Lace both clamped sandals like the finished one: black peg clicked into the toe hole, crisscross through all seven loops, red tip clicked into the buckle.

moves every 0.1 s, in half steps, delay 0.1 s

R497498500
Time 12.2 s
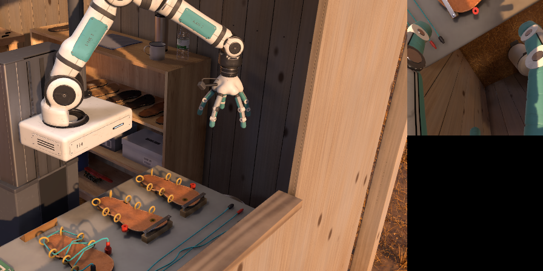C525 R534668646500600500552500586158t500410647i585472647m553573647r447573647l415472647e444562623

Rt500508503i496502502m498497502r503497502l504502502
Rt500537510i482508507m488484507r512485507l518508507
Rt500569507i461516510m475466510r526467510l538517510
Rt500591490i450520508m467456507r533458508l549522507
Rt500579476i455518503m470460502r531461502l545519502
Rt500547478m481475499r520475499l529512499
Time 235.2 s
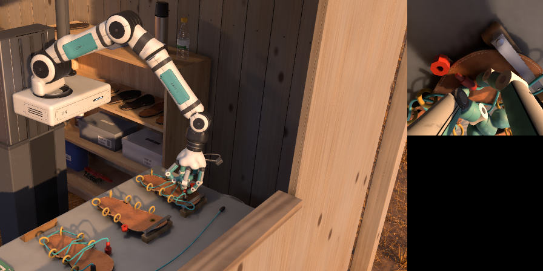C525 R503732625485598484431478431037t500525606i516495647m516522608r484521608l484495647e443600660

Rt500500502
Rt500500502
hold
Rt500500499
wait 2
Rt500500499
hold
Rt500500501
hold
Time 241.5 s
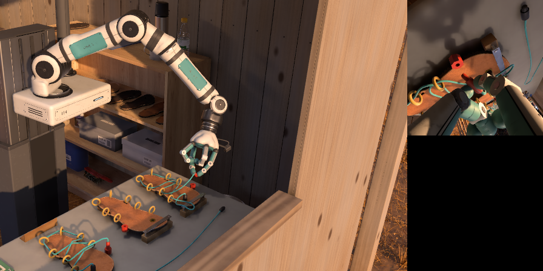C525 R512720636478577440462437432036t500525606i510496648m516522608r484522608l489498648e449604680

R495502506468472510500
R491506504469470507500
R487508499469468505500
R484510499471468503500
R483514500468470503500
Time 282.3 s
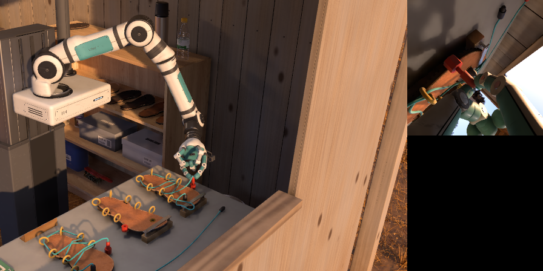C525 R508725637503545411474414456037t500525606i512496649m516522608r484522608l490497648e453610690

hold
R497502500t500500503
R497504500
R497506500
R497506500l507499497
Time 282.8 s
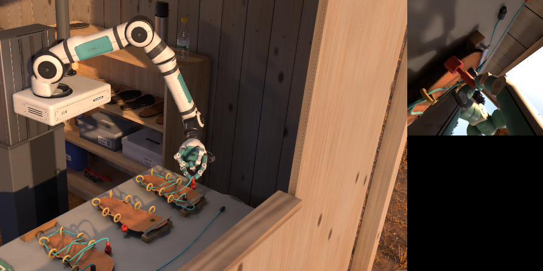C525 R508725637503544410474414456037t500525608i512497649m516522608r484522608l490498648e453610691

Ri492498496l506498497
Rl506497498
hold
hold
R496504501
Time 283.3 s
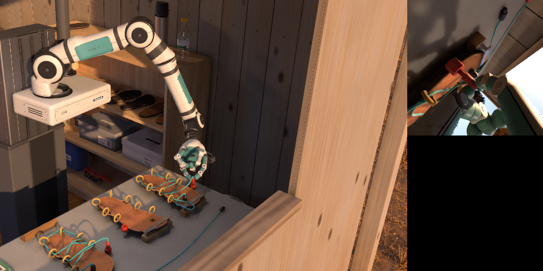C525 R509726637503544410474414457037t500525609i512498649m516522608r484522608l490499648e453611691

R496506501
R496506501
R497506500
R497506500
hold
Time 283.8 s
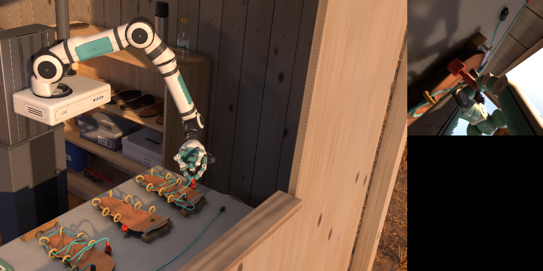C525 R508727637503544410474414457037t500525609i513499649m516522608r484522608l491500648e454612691

hold
Ri493499496l504497497
Ri489498494l503494498
Rl502490498
Rl506488497
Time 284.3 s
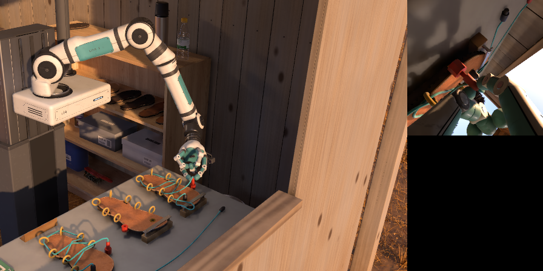C525 R508727637503544410474414457037t500525609i512500647m516522608r484522608l490500647e454612691

Rl510489495
R497502500502500499500l515491493
Rl518494491
hold
hold
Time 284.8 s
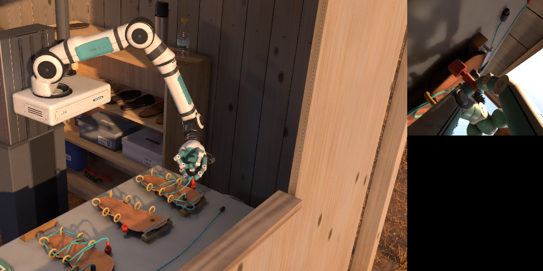C525 R508727637503544410473414456037t500525609i513499648m516522608r484522608l492495646e454612691

R497504500
R497506500
R499508498
R499510498
Rl501502500
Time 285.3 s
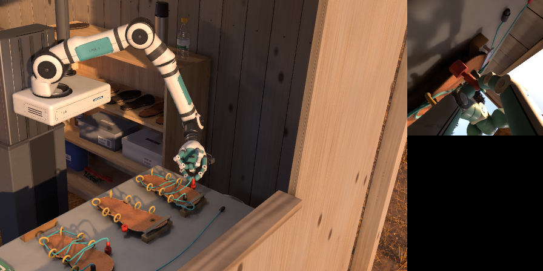C525 R508728637503544410473414457037t500525609i515500649m516522608r484522608l494497645e454612691

Rl501502500
Rl501503501
Rl504500500
Rl507497498
Rl511493496
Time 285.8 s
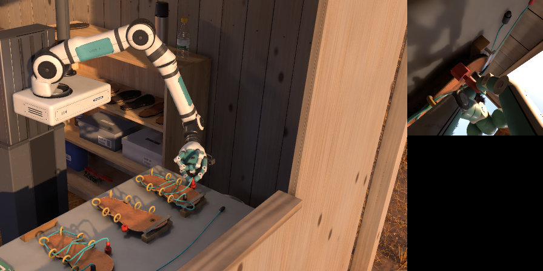C525 R509728637503545411473414456037t500525609i511499647m516522608r484522608l490502647e454613691

Rl513490493
R496496498
R496494498
Rl503499498
Rl504501497
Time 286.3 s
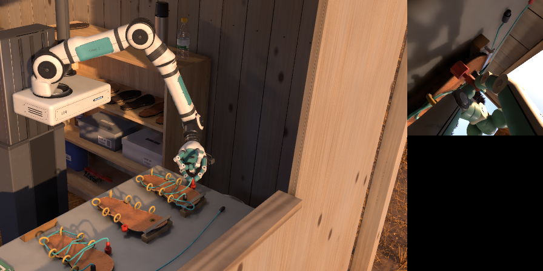C525 R508728637503545411473414456037t500525609i512496648m516522608r484522608l492497646e454612691

Rl506503496
Rl509502494
Ri503499500l493497500
Ri505498500l492496501
Ri506497500l492496501
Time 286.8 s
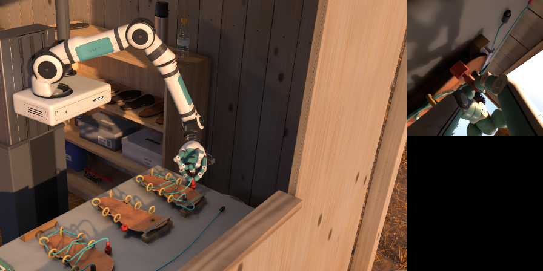C525 R508728637503545411473414456037t500525609i512496647m516522608r484522608l489498646e454612691

Ri505497501l494497501
Ri501499500l499500500
Ri499501500
Rl502501500
Ri499501499
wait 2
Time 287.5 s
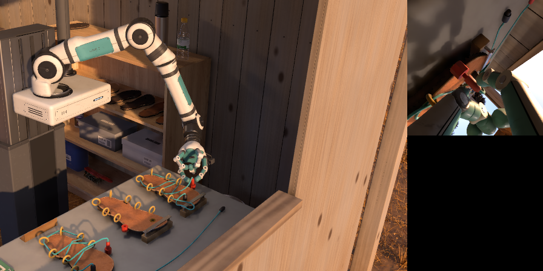C525 R508728637503545411473414456037t500525609i515495647m516522608r484522608l485495647e454612690

R503492500513516505500
R507488503525534512500
R511484502532540511500
R508486501535538512500
R507484500539536507500
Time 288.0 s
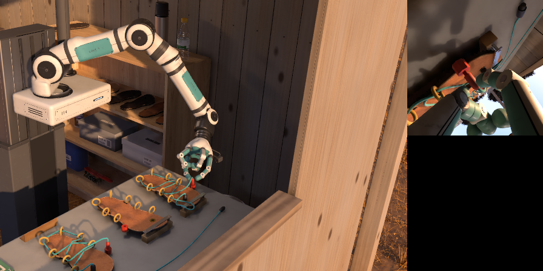C525 R510726638477562425467422446037t500525609i515495646m516522608r484521608l485495647e454612686

R506486498543532502500
R505484497546526492500
R502484496546520482500
R500484493543516475500
R496488491543514470500
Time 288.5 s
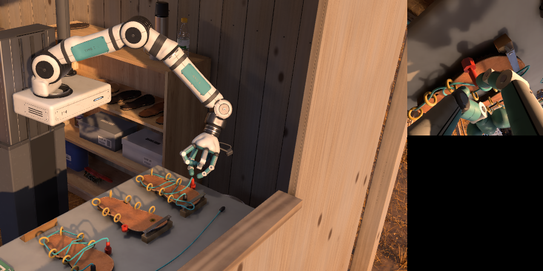C525 R511723638472588461448452429037t500525609i515495646m516522608r484521608l485495647e450605675

R491492487541514468500
R487496482540514467500
R483500480540512467500
R481502479537510469500
R485500486522506479500
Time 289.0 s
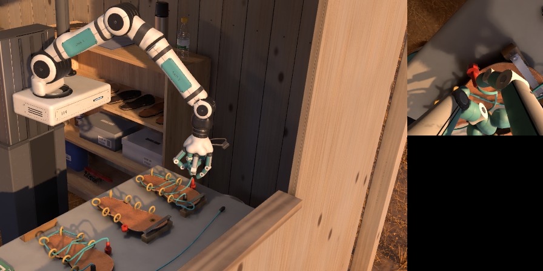C525 R509723635497600498432496427037t500525609i515495646m516522608r484521608l485495647e439593663

hold
R498498501
hold
R496500498502500499500
R494500495511500495500
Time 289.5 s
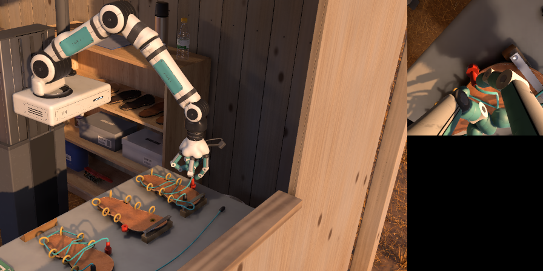C525 R509724634501600501432502427037t500525609i515495646m516522608r484521608l485495647e437592661

R493500493518500490500
R494500495513500491500
R496498498507500495500
hold
hold
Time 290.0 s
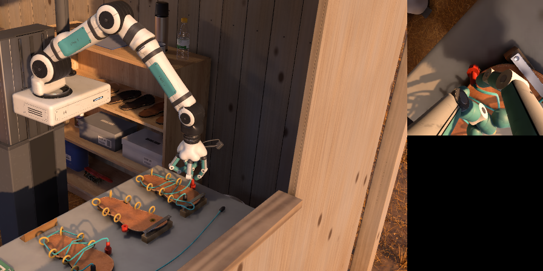C525 R508724634506599510432512428037t500525609i515495646m516522608r484521608l485495647e436592658

Ri492503499l508502499
hold
Ri492503499l508503499
hold
Rl503501499
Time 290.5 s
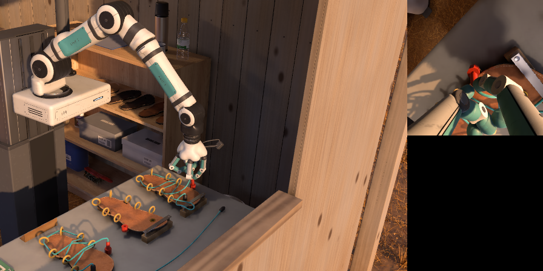C525 R508724634506599510432512428037t500525609i508498646m516522608r484521608l492498646e436592658

hold
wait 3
R500498503495500503500
R502498506487500506500
R502498510486500508500
R504498509487500506500
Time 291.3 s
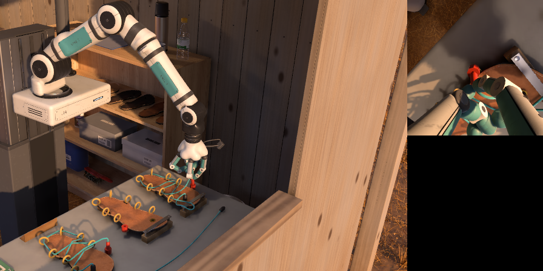C525 R508724634503600506432507427037t500525609i507498646m516522608r484521608l493498646e437592660

R502502506491500504500
R498504501
R497506500500500500500
R497508500i498499499
R496512501l502499500
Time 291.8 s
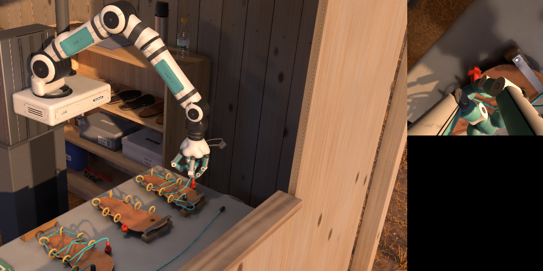C525 R509724635500600500432500427037t500525609i507499645m516522608r484521608l494499645e438593662

R496514501i497497500l502498500
R496516501i497496500l502497500
R494518502i496495500l502496500
R493518500i495494499
hold
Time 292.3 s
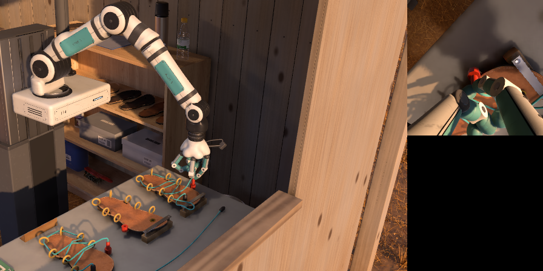C525 R510725635501600500432500427037t500525609i506498646m516522608r484521608l494498645e439593662

hold
hold
Ri501505500l502504499
Ri502507499l502507498
Ri503509499l503508497
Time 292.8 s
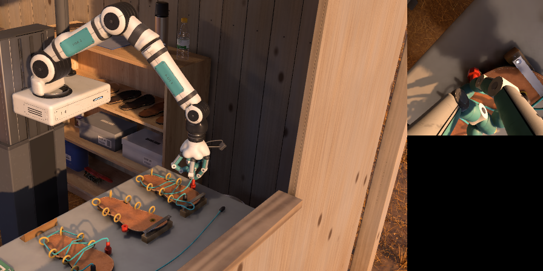C525 R509726635501600500431500427037t500525609i505497645m516522608r484521608l493497646e439594662

R493512500i503508499l504507497
R492512499i503505500l504504497
R490514497i502502502l504501498
hold
hold
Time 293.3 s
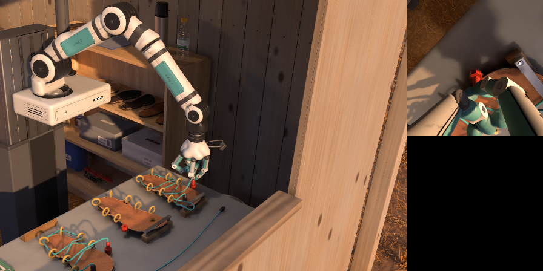C525 R510726636501600500432501427037t500525609i507502644m516522608r484521608l494502644e439594662

Ri498494502l500494501
Ri498491502l501492502
Ri499489502l501490502
R491514501i500490502l503491501
R494510502i501494502l504494500
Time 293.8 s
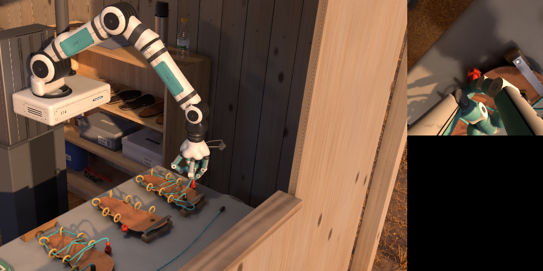C525 R509726635501600500431500427037t500525609i505495646m516522608r484521608l493495646e439593662

R497506502i502497501l504498499
R498502501
R498498501i501505499l500505498
R500494500i500508498l499508497
R500492500i500506499l499509497
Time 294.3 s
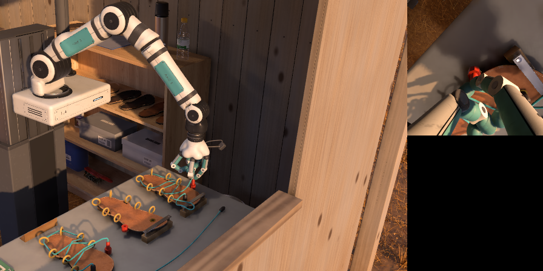C525 R509725635500600500431500427037t500525609i506495646m516522608r484521608l494495647e439593662

R497492500i499501499l501502499
Ri499498500l501497500
Rl502496501
Ri499499500
Ri502499501l498498501
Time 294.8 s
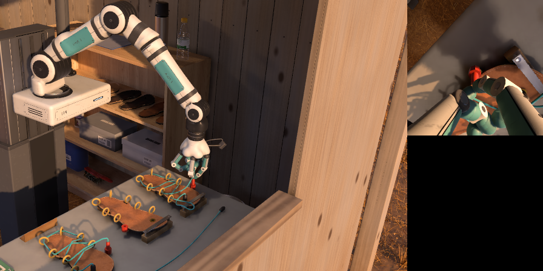C525 R509724635500600500431500427037t500525609i507498646m516522608r484521608l493499646e438593662

Ri508497501l492496501
Ri508497501
Ri508497501l492497501
Ri507497500l493497500
Ri505498500l495498500
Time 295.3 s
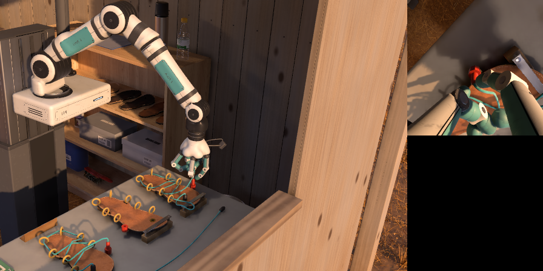C525 R509724635500600500431500427037t500525609i515495647m516522608r484521608l485495647e438593662

hold
hold
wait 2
R502486499
R506478498
R506482498
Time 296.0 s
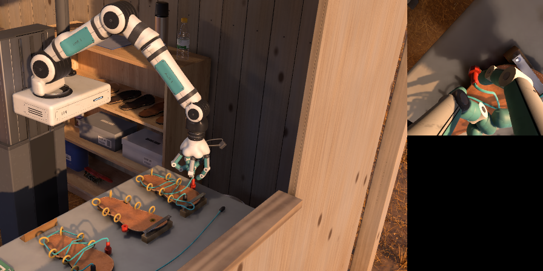C525 R510723635500600500431500427037t500525609i519494647m516522608r484521608l481494647e438592662

hold
R497498500
hold
R497494500
R497478500
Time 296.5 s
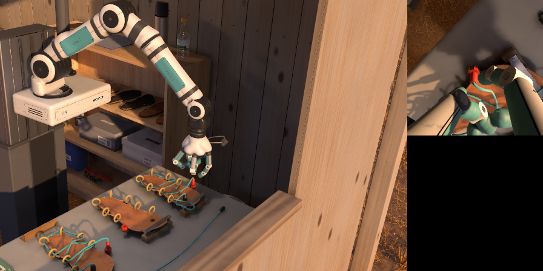C525 R511721635500600500431500427037t500525609i519494647m516522608r484521608l481494647e438592662

R497462500
R496452501
R496454501
R497470500
hold
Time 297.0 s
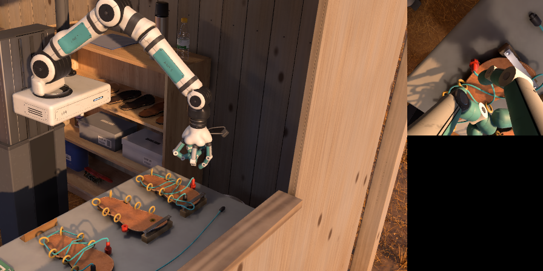C525 R510711635500600500431500427037t500525609i519494647m516522608r484521608l481494647e434587664

hold
hold
B501500500
B506499500
B515499500
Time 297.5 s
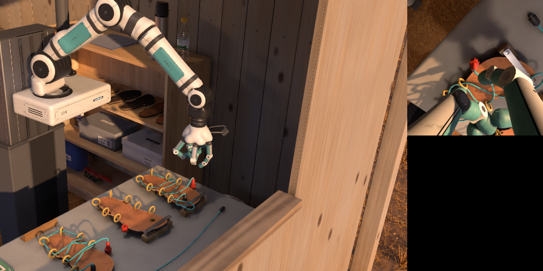C525 R511711635500600500431500427037t500525609i519494647m516522608r484521608l481494647e434587663

B526498500
B535497499
B541496499
B543495500
B541496500
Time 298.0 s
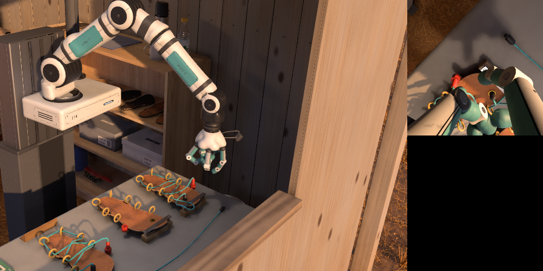C525 R524711625500600500431500427037t500525609i519494647m516522608r484521608l481494647e446587655

B535496500
B527497499
B517498500
hold
hold
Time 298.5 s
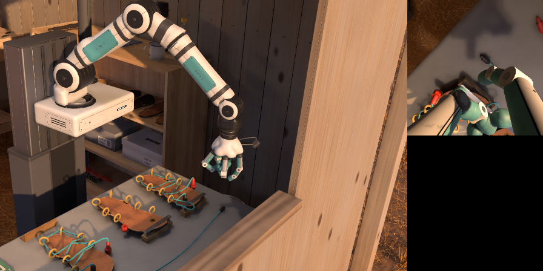C525 R536712616500600500431500427037t500525609i519494647m516522608r484521608l481494647e459586645

hold
hold
hold
hold
hold
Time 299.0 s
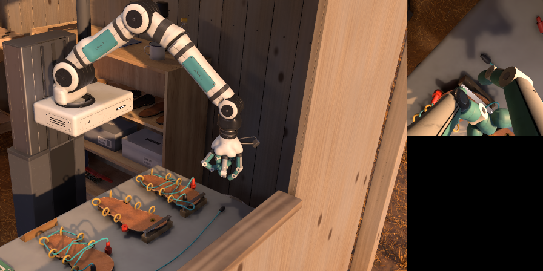C525 R536711616500600500431500427037t500525609i519494647m516522608r484521608l481494647e459587645

hold
Ri494502500l506502500
hold
Rl505502500
hold
hold
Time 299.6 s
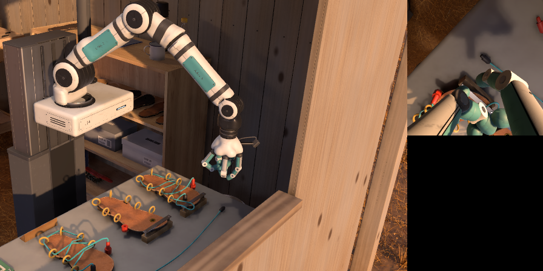C525 R536711616500600500431500427037t500525609i514495647m516522608r484521608l486495647e459587645

hold
hold
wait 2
R493524483512494489500t500500499
R488550469523486481500
R484558460530484477500
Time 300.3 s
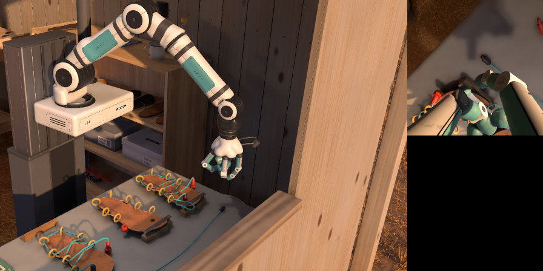C525 R535715615505600506434507425037t500525608i513496647m516522608r484521608l487496647e459589640

R488548462529484475500t500500498
R489544466529484475500t500500499
R488546469530484477500
R490554468529486479500t500500501
R490558468525488483500t500500502
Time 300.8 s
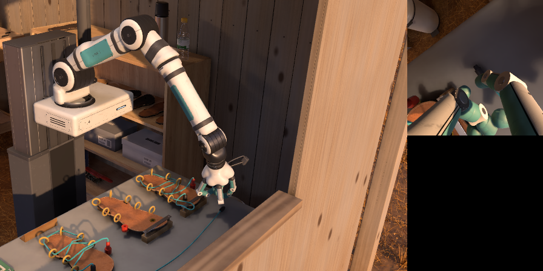C525 R533729606522591534450540423037t500525607i513496647m516522608r484521608l487496647e460601624

R492538481515492490500
R495512493t500500499
Rt500499499
hold
R498500501t500500499
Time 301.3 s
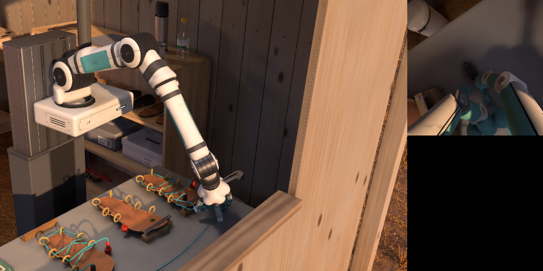C525 R532735603526586543456550425037t500525607i513496647m516522608r484521608l487496647e460607619

R496510505500504500500
R497518510500506500500t500500501
R497520510
R500518507500502500500t500500502
R498514504t500500502
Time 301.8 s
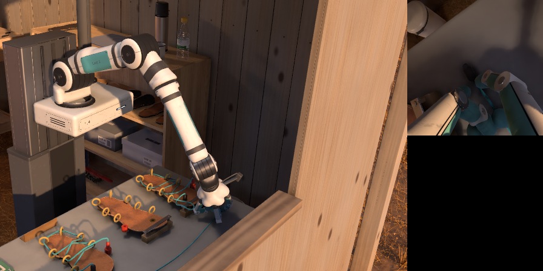C525 R532739605527587542454550427037t500525607i513496647m516522608r484522608l487496647e461609619

R498508501
Rt500500499
Rt500499499
hold
Rt500500499
Ri497501500l504501500
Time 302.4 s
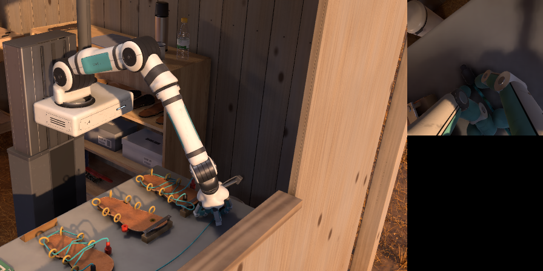C525 R532741605527587542454550427037t500525607i513496647m516522608r484522608l487496647e462610619

Rt500501500
Rt500500501i497501500
Rt500500502i496501499l504501499
Rt500500502i496502499l504502498
R497500500i496502499
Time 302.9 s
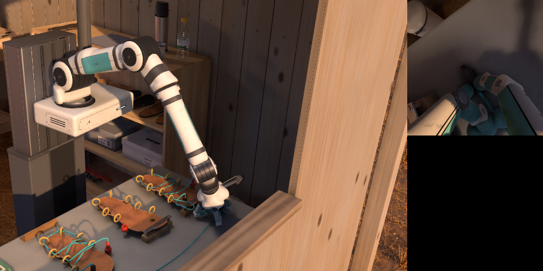C525 R532741605527587542454550427037t500525608i509497646m516522608r484522608l492497646e462610619

Rt500500499i497501499l503501499
Rt500499499i496501498
Ri494502497
Rt500500499i492502495l504501498
Rl506501497
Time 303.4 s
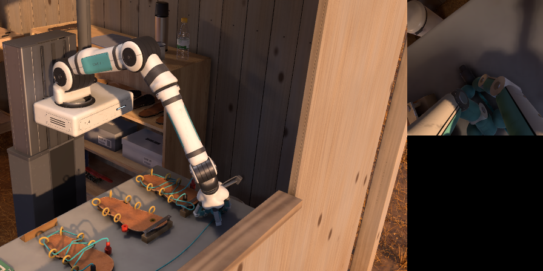C525 R532741605527587542454550427037t500525607i507498646m516522608r484522608l492498646e462610619

Rl507501496
R498498501t500500501i493502496l508501496
Rt500500502l508501495
Rt500500503
Rt500500502
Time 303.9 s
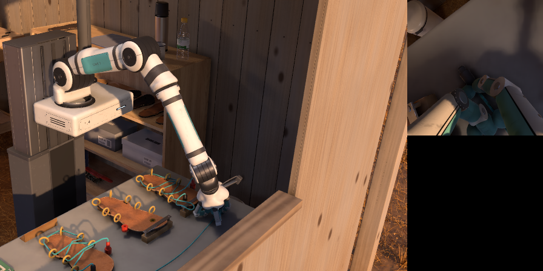C525 R532741605527587542454550427037t500525608i507498646m516522608r484522608l493498646e462610619

R497494500t500500499i492500496
R498490501t500499499l508500496
R502482506
R504478509t500500499i492499496l508499496
R504478509
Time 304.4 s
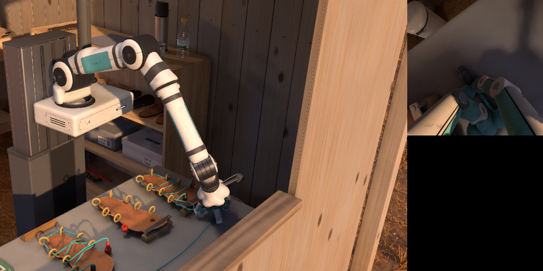C525 R533739606527587542454550427037t500525607i506498646m516522608r484522608l493498646e461609620

R501482509i493499496
R503484508
R502486506
hold
R498496501
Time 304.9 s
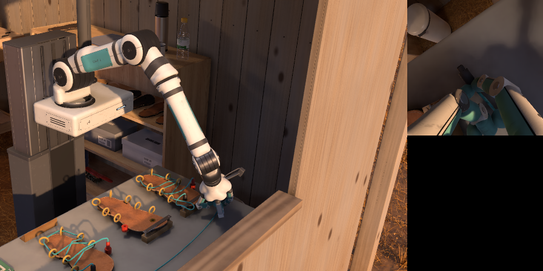C525 R534735608527587542454550427037t500525606i507497646m516522608r484522608l493496646e461605622

hold
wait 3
R481478491492498506500
R465458481482496513500
R456446475474492516500
R452450473469490519500
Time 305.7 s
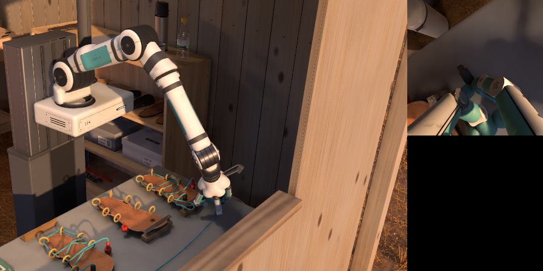C525 R531731606522590537453543423037t500526606i507497646m516522608r484522608l493496646e459600624

R450450471465488520500
R448450471463488521500
R443452471462486519500
R438456468462486519500
R433462467461486518500
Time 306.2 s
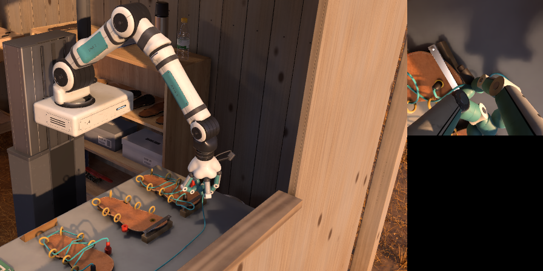C525 R517718597504600509457510410037t500526606i507497646m516522608r484522608l493496646e452586632

R429468465461486518500
R423476464463484516500
R422484462463484514500
R423494464465486512500
R427502466468486510500
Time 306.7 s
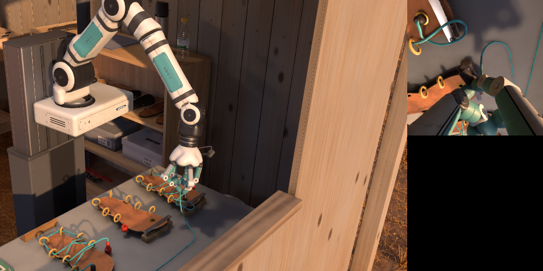C525 R498711587491596475471473408037t500526606i507497646m516522608r484522608l493496646e444576639

R443506474474490508500
R459508483479494505500
R468510489482494505500
R468514489482496505500
R469524490477498506500
